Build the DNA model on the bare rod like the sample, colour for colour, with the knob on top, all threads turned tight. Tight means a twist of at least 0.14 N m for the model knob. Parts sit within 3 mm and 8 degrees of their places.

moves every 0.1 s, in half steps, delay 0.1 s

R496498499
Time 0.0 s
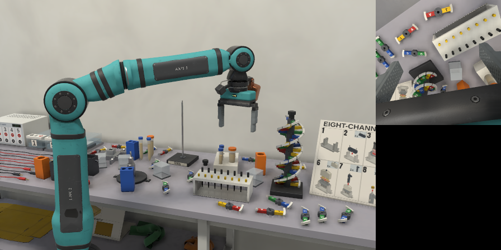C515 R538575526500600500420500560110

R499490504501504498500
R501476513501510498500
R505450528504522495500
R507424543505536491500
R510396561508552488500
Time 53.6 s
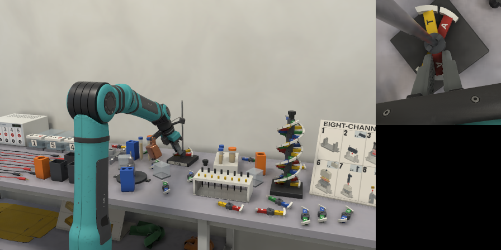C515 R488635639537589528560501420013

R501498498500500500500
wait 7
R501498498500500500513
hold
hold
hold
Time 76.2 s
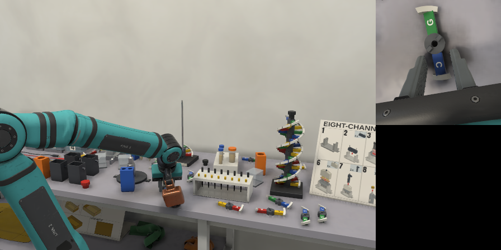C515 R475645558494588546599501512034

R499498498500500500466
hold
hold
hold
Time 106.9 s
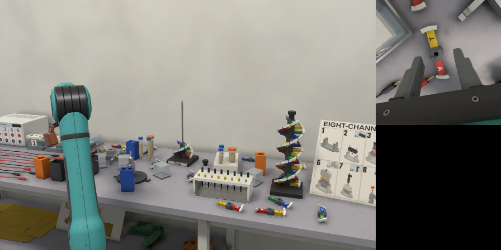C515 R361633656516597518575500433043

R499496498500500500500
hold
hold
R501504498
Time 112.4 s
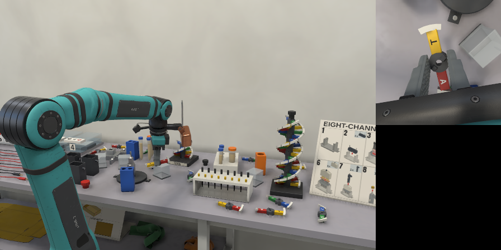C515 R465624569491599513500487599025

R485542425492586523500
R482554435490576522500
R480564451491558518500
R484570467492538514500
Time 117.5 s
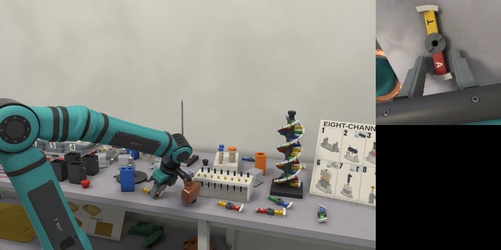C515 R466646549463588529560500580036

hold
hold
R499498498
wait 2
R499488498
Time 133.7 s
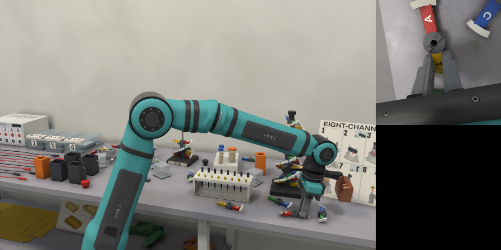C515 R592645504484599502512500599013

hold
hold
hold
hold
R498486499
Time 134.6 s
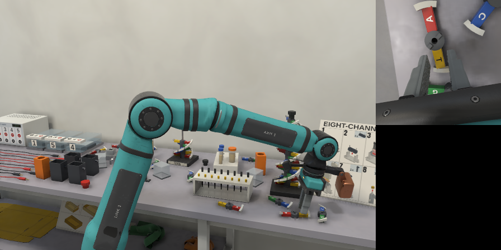C515 R592640504482598502512500599027

R494448498504500538503
R494468500505502543500
R494484500505502541500
R494496500503500528500
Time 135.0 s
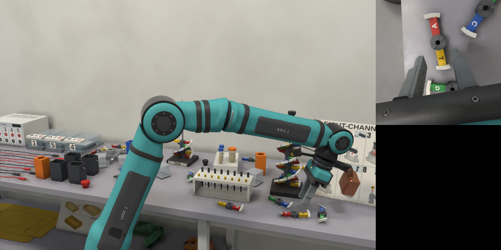C515 R591632504459591505513500599036

hold
R496496499
hold
hold
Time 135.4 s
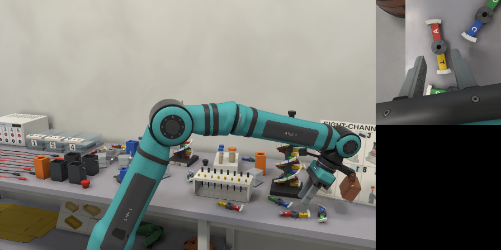C515 R591632504454588505512501599036

hold
hold
R498506499
R498514499
R498530499
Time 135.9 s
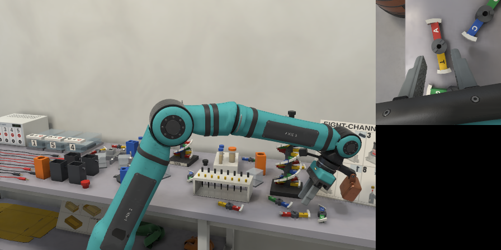C515 R591633504453588505512501599036

R498542499
R496550501
R496548501
R496536499
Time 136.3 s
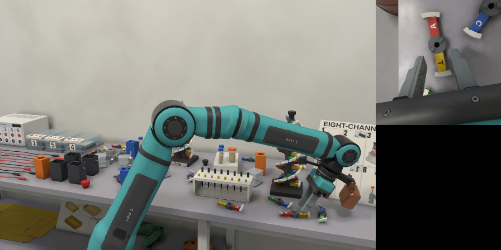C515 R591642504453588505512501599036

R498520499
R498508499
hold
R498498499
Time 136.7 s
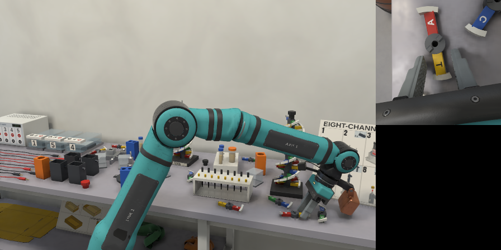C515 R591645504453588505512501599036

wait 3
R496496499500500500464
hold
R498498499
hold
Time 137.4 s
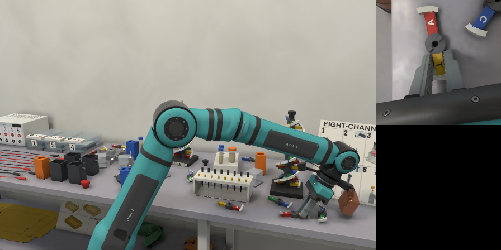C515 R591645504453588505512501599013

hold
hold
R498488499
R496476499
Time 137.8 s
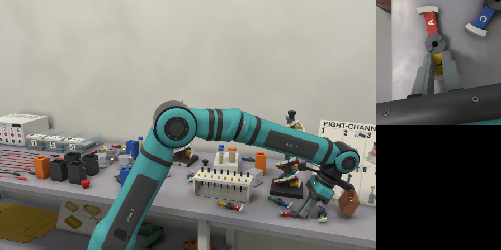C515 R591645504453588505512501599013

R495450503501502498500
R492426506501502496500
R485400517500504492500
R476382527499506489500
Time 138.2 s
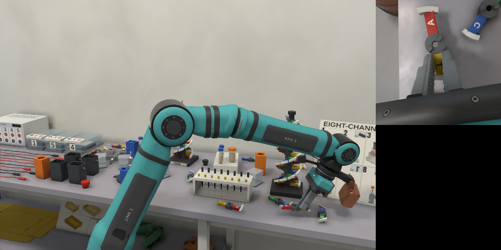C515 R591636505455589506513500599013

R464370540498508485500
R457362551499510481500
R449362559501512480500
R447364564502514478500
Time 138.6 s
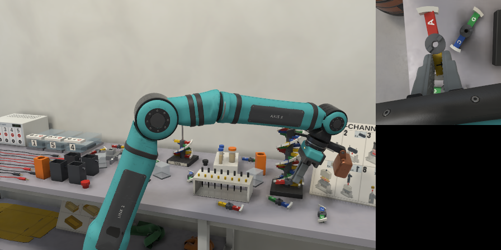C515 R584611513465593507519499598013

R445370572503514480500
R443376578505514481500
R440384589507514481500
R436394599509514484500
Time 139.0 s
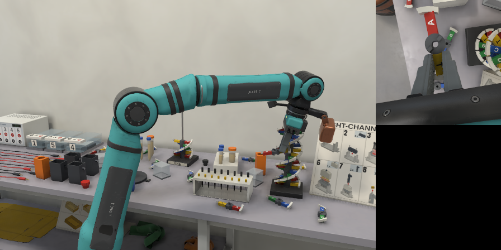C515 R576592525476596511526495596013

R435406611510512486500
R432418618511512489500
R430432628510512492500
R427440631512510495500
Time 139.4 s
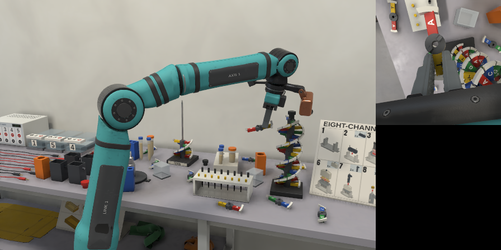C515 R565576544486597517533488594013

R423448637512508501500
R421454636511508507500
R417456637509508513500
R413460636508506517500
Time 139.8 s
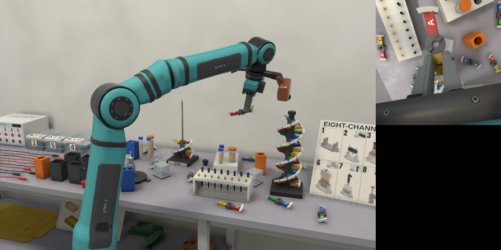C515 R550566571486596524539483591013

R407464634507504519500
R406468632507504521500
R402470631504504522500
R399472628504504524500
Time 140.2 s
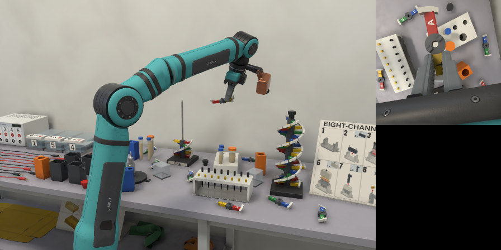C515 R536561592477593528543484589013

R397476627502504523500
R395480625500504523500
R392486622497504520500
R393496620493504517500
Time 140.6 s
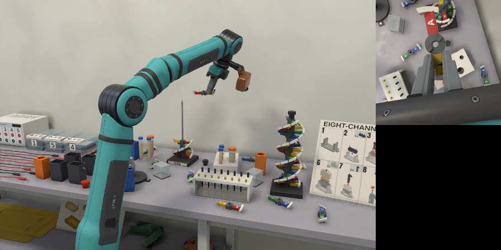C515 R517557617465589529547490588013

R399512611492504512500
R409526599491504510500
R429540576492504506500
R450544553
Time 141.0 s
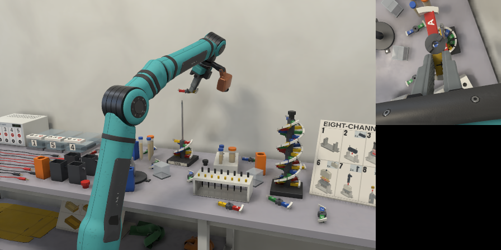C515 R502559633460588525549497587013

R474540528496502501500
R489530511
hold
hold
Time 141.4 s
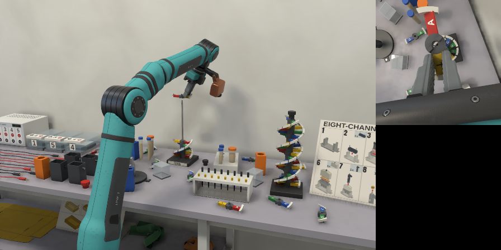C515 R497566639460589523550500586013

hold
R499498498
hold
R499500498
R500502500
R499506502
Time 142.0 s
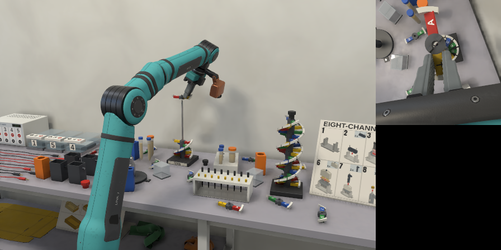C515 R497567639460589523550500586013

R499508502
R498510499
R499510498
R499510498
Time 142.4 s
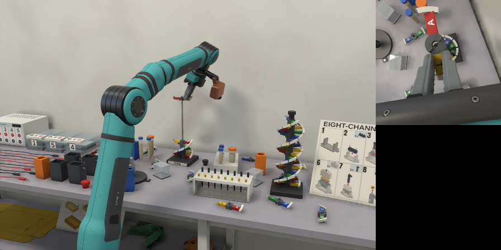C515 R497569639460589523550500586013

R499510498
R499510498
R499510498
R501508498
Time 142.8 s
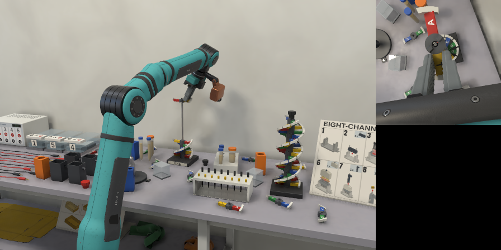C515 R497571639460589523550500586013

R501506498
hold
hold
hold
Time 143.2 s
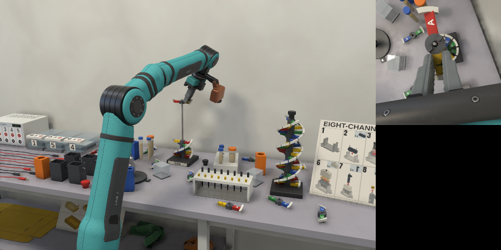C515 R497572639460589523550500586013

hold
hold
R501498496
hold
hold
R501502496
R501506496
R501508496
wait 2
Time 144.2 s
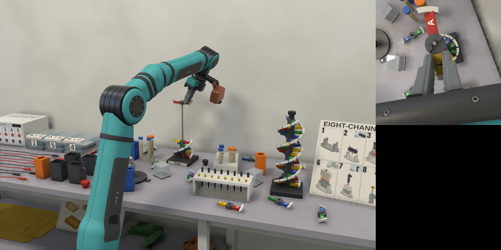C515 R497574639459588523550500586013

hold
R501506496500496500500
R501520496500490500500
R502544499500480500500
R502564501501468498500
